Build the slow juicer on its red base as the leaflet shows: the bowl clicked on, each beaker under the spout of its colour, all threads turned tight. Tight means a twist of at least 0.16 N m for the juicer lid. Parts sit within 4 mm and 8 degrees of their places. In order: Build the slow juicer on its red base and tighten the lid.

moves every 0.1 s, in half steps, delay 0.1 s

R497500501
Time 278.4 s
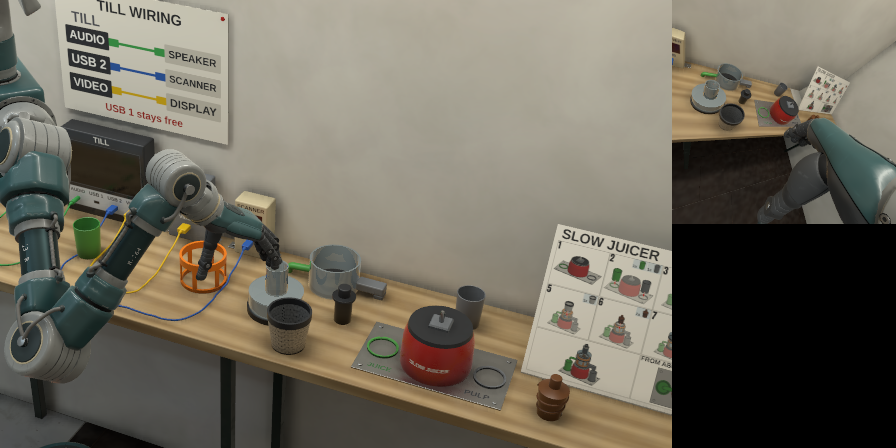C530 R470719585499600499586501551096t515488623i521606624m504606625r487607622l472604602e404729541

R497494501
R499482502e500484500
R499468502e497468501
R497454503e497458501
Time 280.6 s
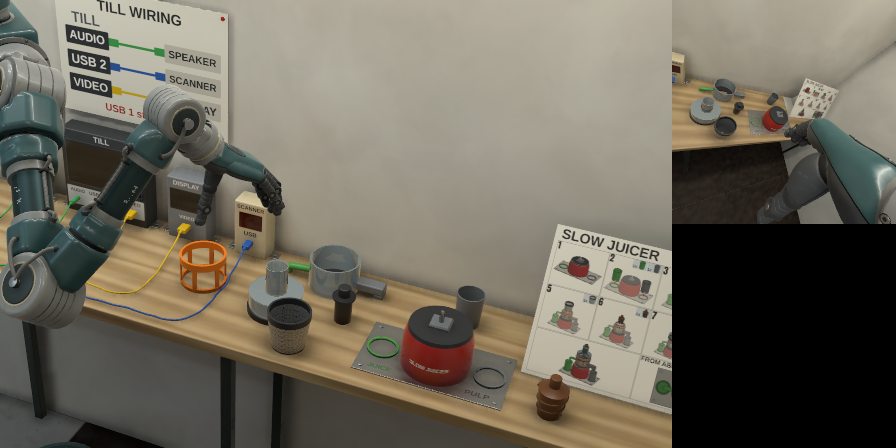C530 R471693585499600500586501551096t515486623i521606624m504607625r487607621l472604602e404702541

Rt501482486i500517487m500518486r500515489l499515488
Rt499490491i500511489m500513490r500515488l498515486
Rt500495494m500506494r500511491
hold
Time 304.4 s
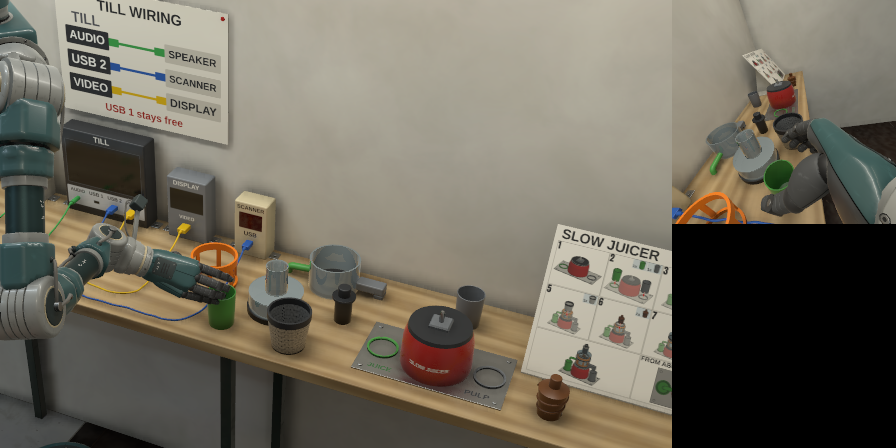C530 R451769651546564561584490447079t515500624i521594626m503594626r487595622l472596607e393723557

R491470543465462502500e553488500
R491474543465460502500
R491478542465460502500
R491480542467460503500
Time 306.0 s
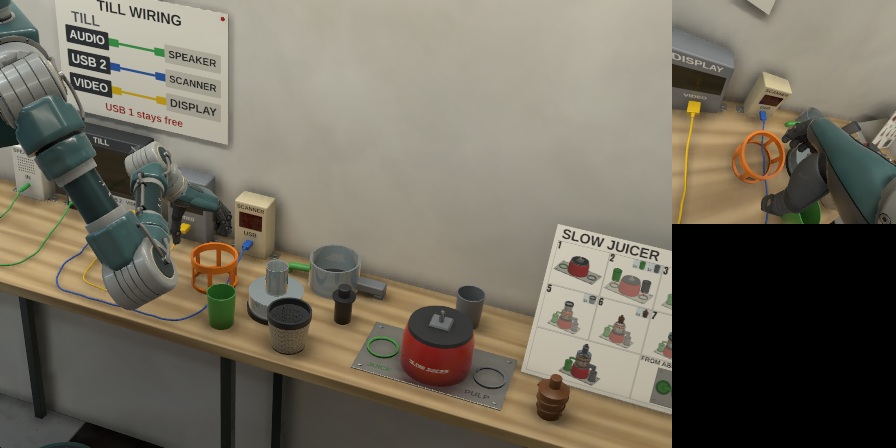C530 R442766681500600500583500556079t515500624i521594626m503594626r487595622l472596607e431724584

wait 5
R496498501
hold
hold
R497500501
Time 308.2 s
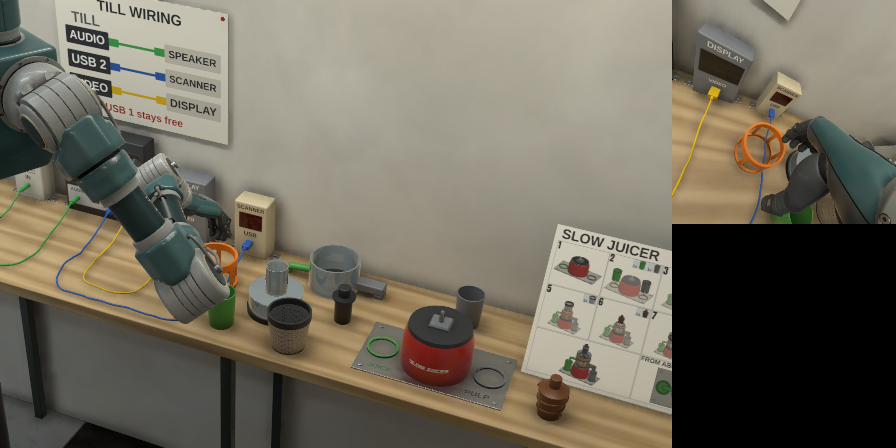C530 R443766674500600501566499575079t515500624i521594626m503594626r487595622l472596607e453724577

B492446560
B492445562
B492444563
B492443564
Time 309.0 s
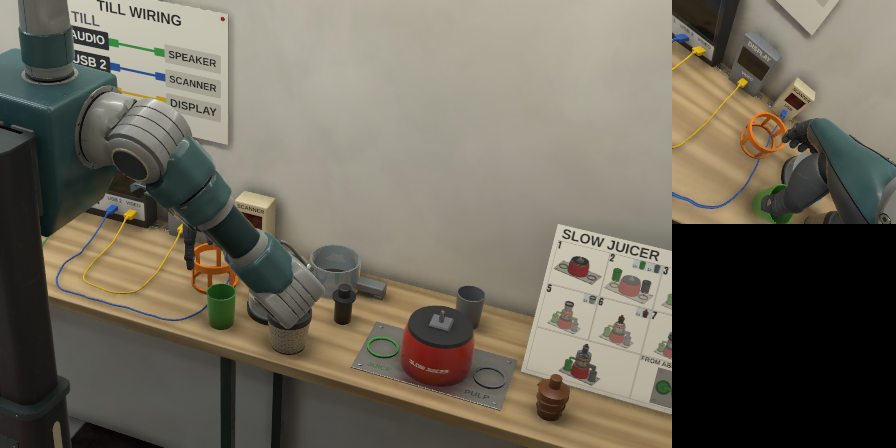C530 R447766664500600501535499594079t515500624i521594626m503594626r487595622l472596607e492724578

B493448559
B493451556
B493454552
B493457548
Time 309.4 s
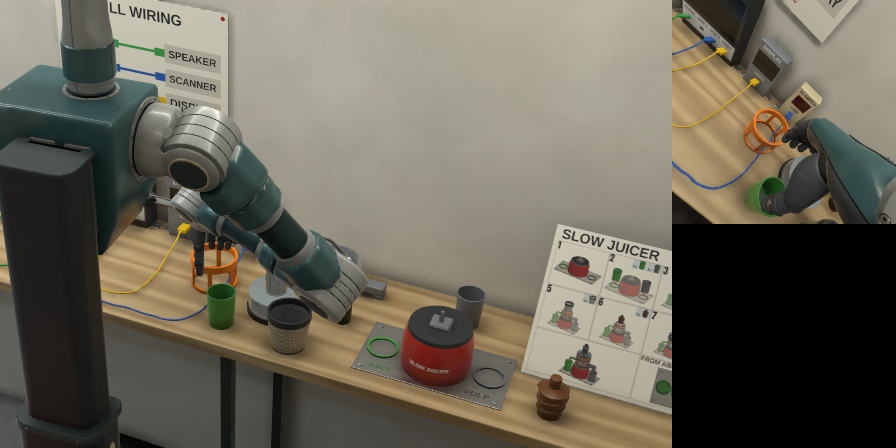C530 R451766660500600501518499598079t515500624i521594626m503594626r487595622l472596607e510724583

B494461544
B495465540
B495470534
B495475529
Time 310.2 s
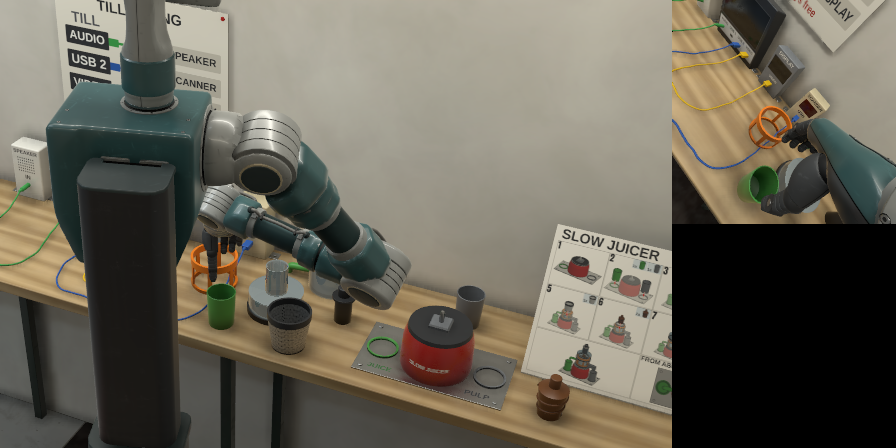C530 R455766656500600501499499600079t515500624i521594626m503594626r487595622l472596607e529724593

hold
hold
hold
hold
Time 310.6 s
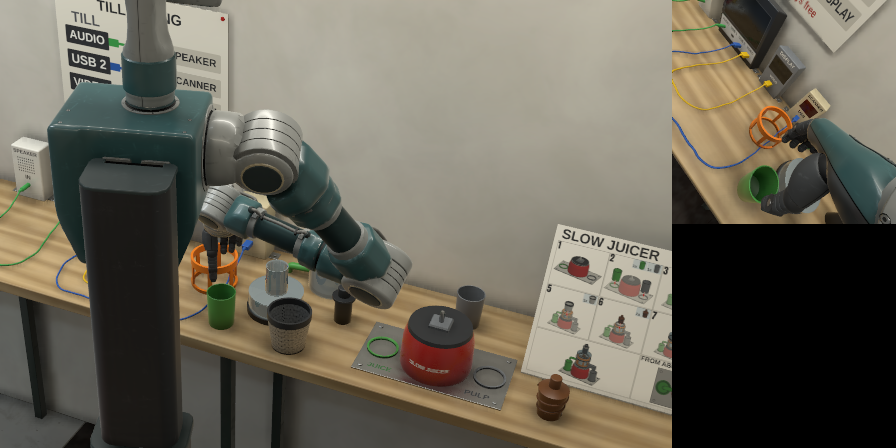C530 R455766656500600501499499600079t515500624i521594626m503594626r487595622l472596607e530724593

R505514491
R507532486
R508544484
R507550488
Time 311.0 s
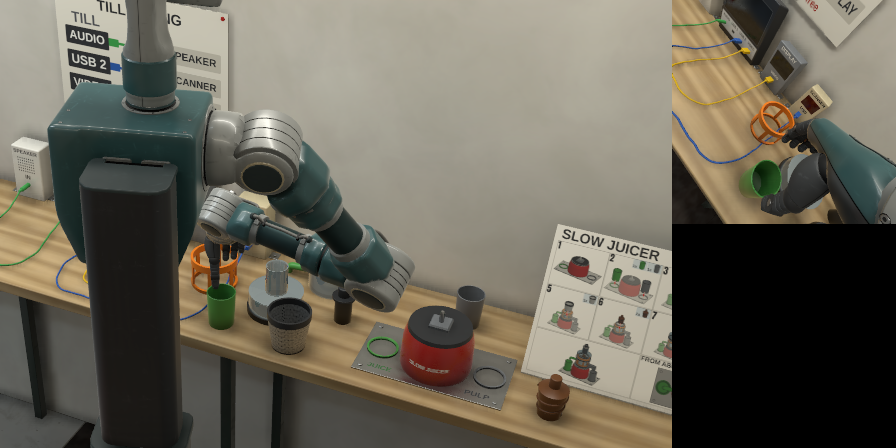C530 R456770654500600501499499600079t515500624i521594626m503594626r487595622l472596607e531724591

R503552492
R501554496t500503500i500499500m501498500r500498500l500498501
R498546499500500500500t500509500i500493500m501492500r500492500l501493502
R499536497t500512500i500490500m500489500r500488500l501489502
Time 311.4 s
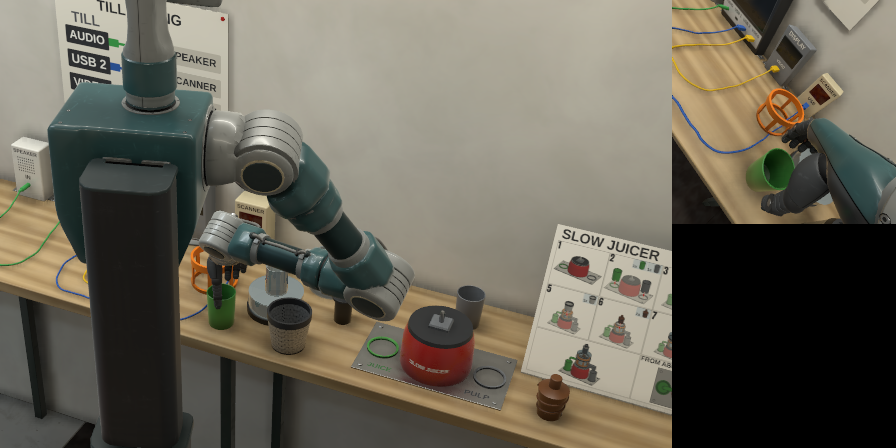C530 R457782653500600501499499600077t515501624i521593626m504593626r487593622l472594607e530725587

R499520497t500512500i500490500m500488500r500488500l500489501e499500502
Rt500511500i500490500m500488500r500488500l500488500
Rt500510500i500489500m500487500r500488500l500488500
Rt499497500i500488500m500500499r500495500l500495500
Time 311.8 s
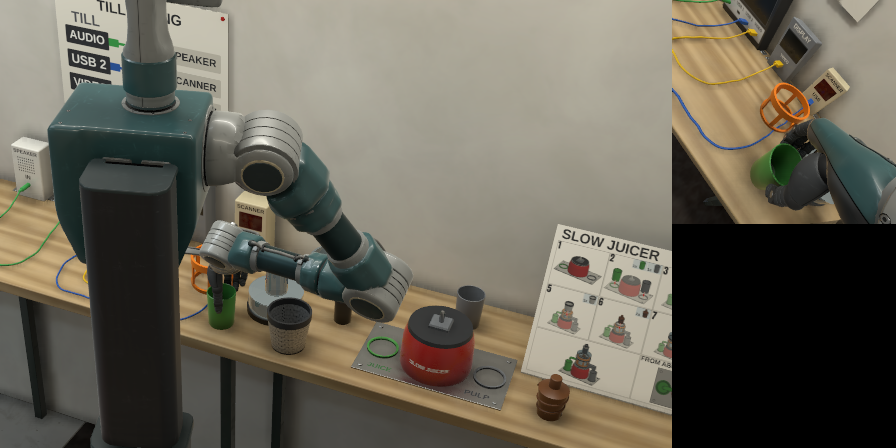C530 R457785653500600500498500600052t516513625i521580626m504580626r487578622l473578609e530726586

Rt500503500i499500500m500499499
Rt500513499i499500499m500499499l500502500
Rt502522497i499497499m500496499
Rt501518498i500493499m500495499
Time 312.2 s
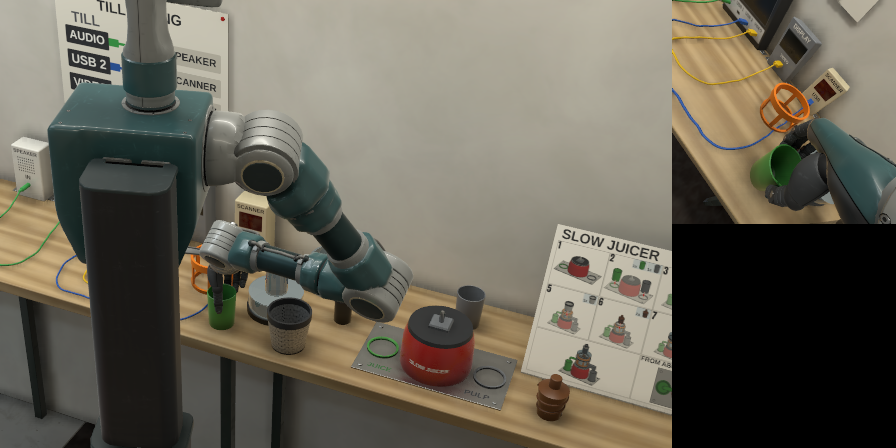C530 R457785653500600500499500600051t515514625i521580626m504580626r487574622l473576609e530726586

Rt501517497i500489498m500490498r500498500l500498500
Rr500497500
hold
Rt500518497i500490499
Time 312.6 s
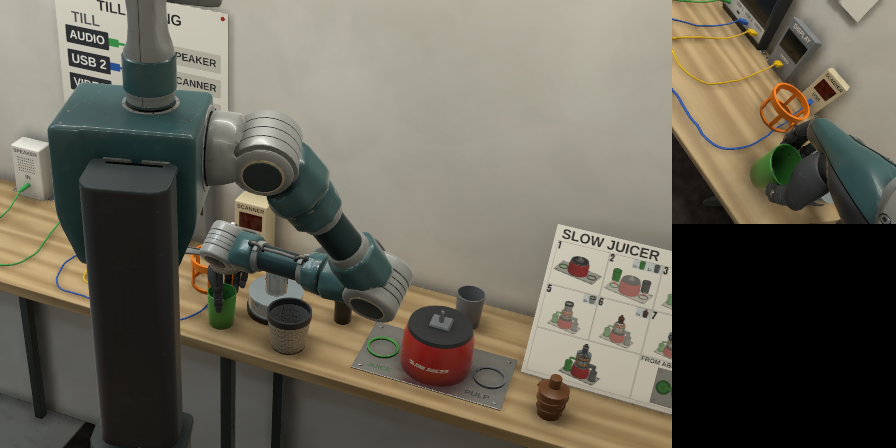C530 R457785653500600500499500600050t516514624i521579625m503579625r487572622l473574609e530726586

R496496499
R498476499
R501452498
R513428494
R527412491498500499500
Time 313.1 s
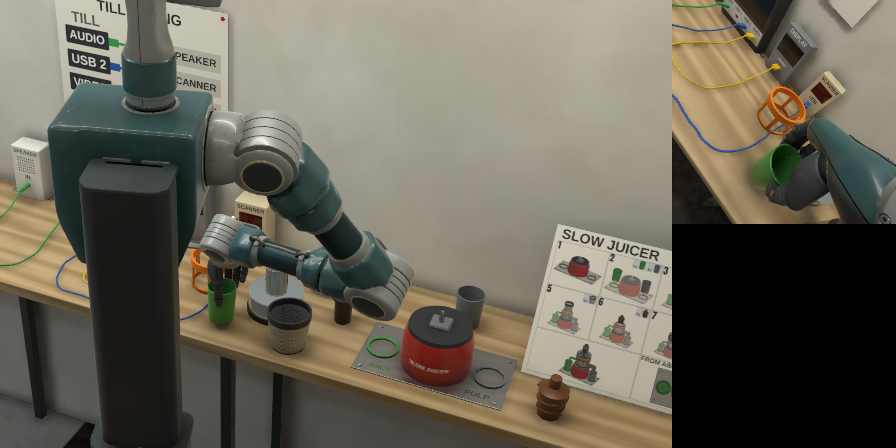C530 R458780653500600501499499600050t516514624i521579625m503579625r487572622l473574609e531725587

R548410490e557452502
R567420486e571436492
R583438482e582422475
R593454479e585408461
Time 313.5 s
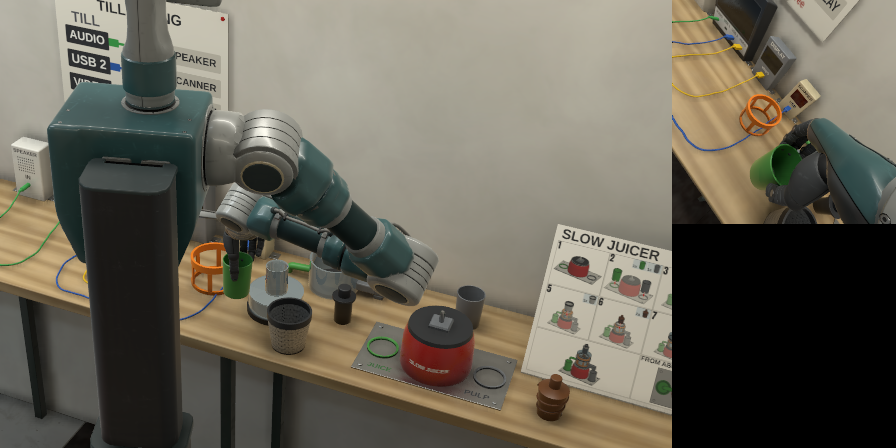C530 R468763651500600500499500600050t516514624i521579625m503579625r487572622l473574609e542716586

R599470479
R604482478
R606494479
R606502479
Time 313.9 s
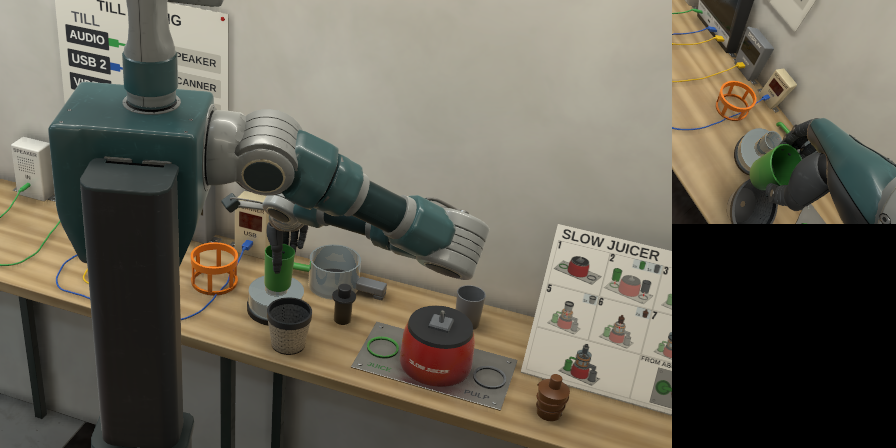C530 R489756647500600500499500600050t516514624i521579625m503579625r487572622l473574609e558695577

R606512479
R605520481
R603528480
R601534481
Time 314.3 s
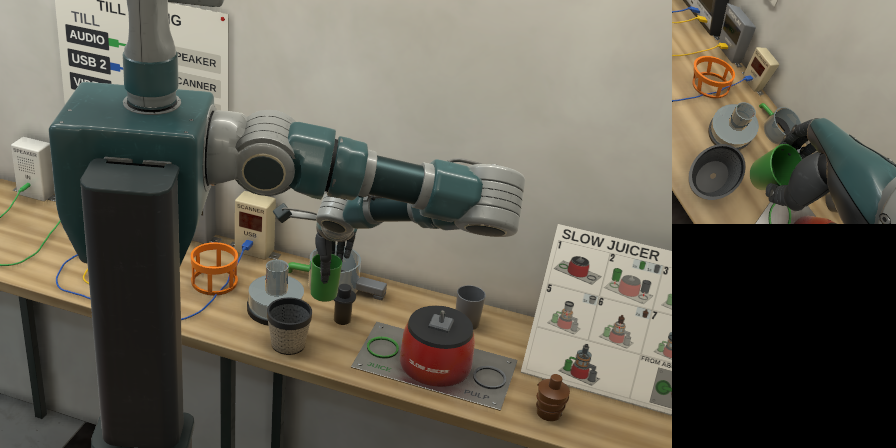C530 R512758643500600500498500600050t516514624i521579625m503579625r487572622l473574609e567670569

R596544482
R590552482
R572560484
R551560489
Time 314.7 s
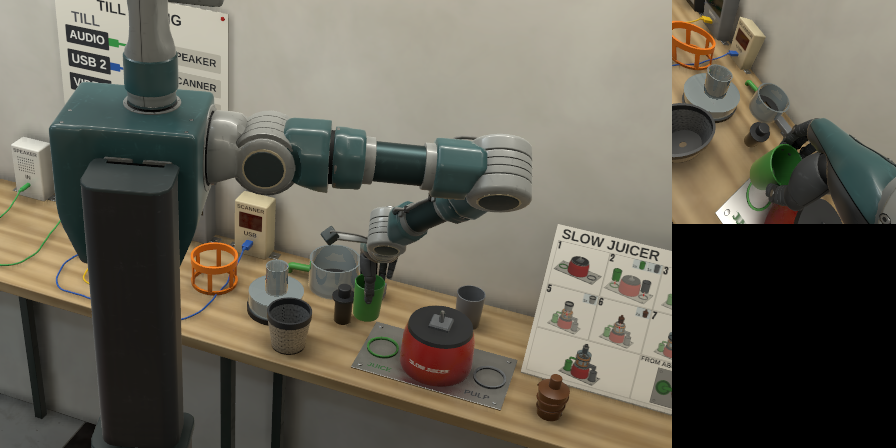C530 R533767639500600500498500600050t516514624i521579625m503579625r487572622l473574609e568659568

R527554495
R510542497
R500522500
R498506499
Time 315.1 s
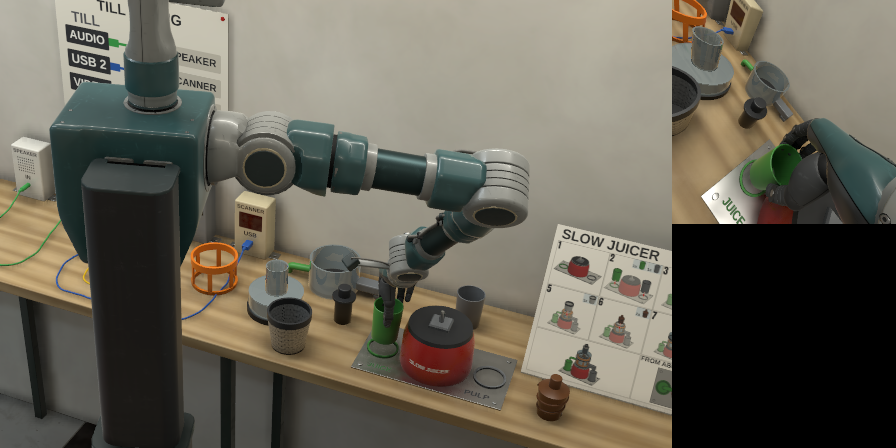C530 R541779637500600499498501600050t516514624i521579625m503579625r487572622l473574609e567667567

hold
hold
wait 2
R497498501
R497496501
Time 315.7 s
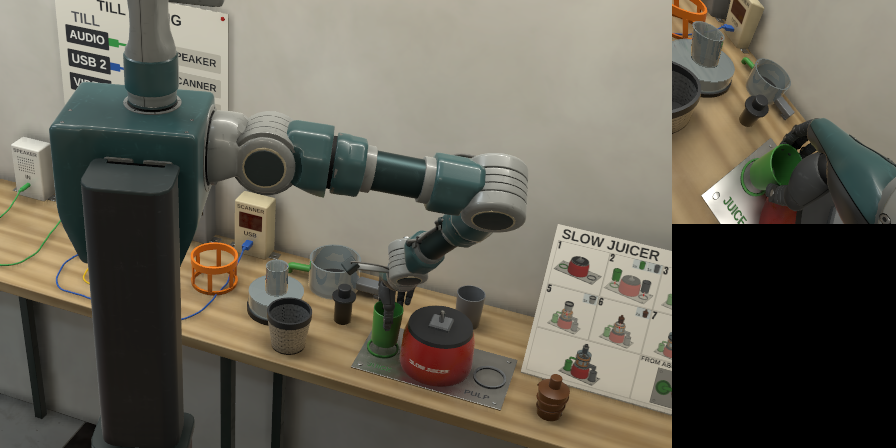C530 R541780637500600499498501600050t516514624i521579625m503579625r487572622l473574609e567668567

hold
R498498499
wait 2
R497500497
R496500494503500499500
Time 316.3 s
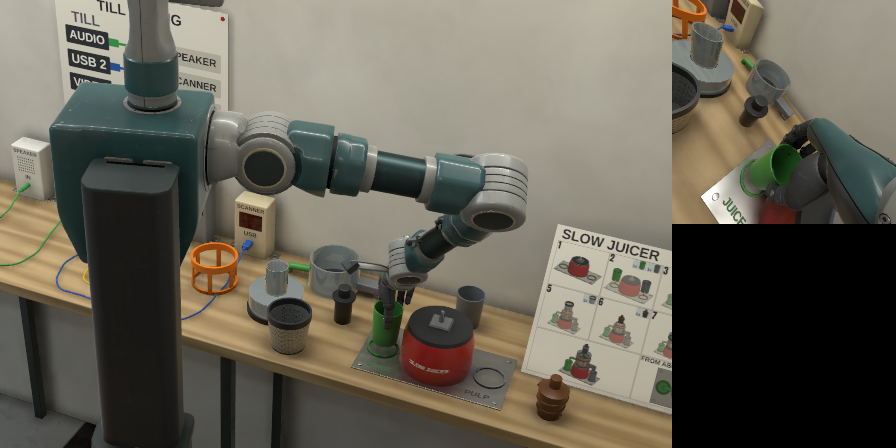C530 R541780637500600499498501600050t516514624i521579625m503579625r487572622l473574609e567668567

R494500493
R492500493503500499500
R494504493
R498508495
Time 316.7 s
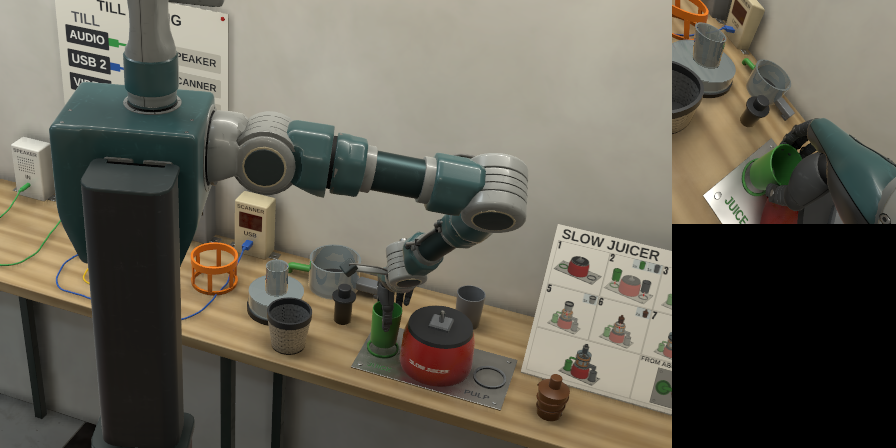C530 R540780636500600501498499600050t516514624i521579625m503579625r487572622l473574609e567668567

R499510497
R498510499
R498510499
R498510499
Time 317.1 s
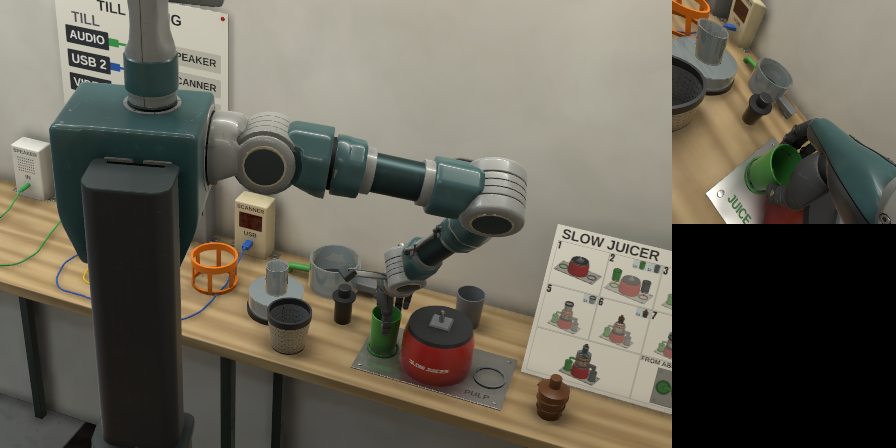C530 R540782636501600501498499600050t516514624i521579625m503579625r487572622l473574609e567669566

R498510499
R498510499
R496510499
R496510499
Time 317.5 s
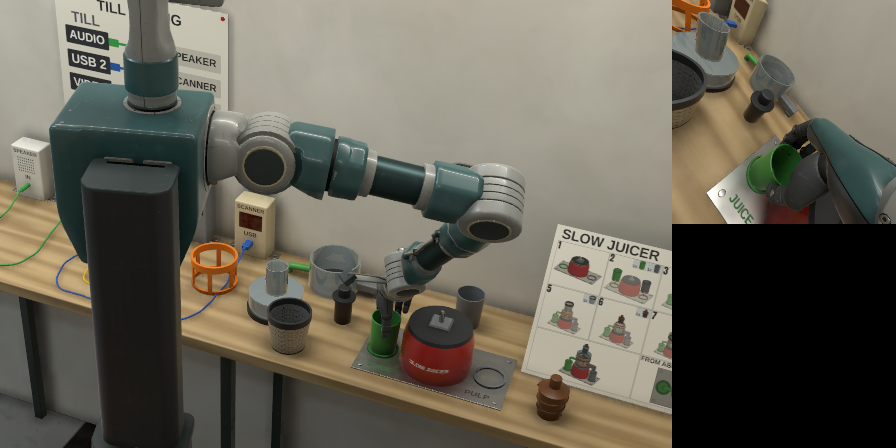C530 R540785636501600501498499600050t516514624i521579625m503579625r487572622l473574609e566672566

R498498499
hold
hold
hold
